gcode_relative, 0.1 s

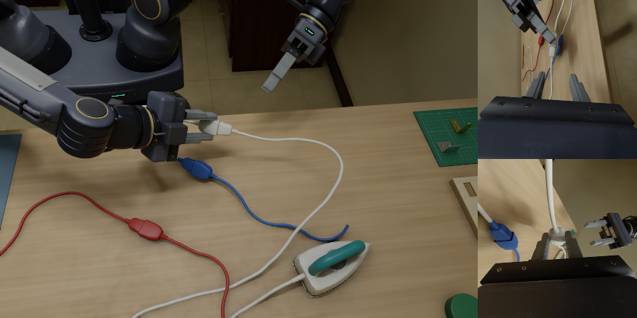R 429 279 869, -32 80 -52, -60 25 76, 29. L 373 403 911, 54 -63 -56, -63 14 -76, 45. Camera 816 260 1400, -50 11 -86, 13 99 5

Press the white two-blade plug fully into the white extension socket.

T1 G91 G1 X2.8 Y-2.3 Z-3.2 A-1.3 B-3.7 C-0.3 S0.0
T2 G91 G1 X-0.5 Y2.2 Z0.8 A0.9 B3.9 C0.0 S44.9
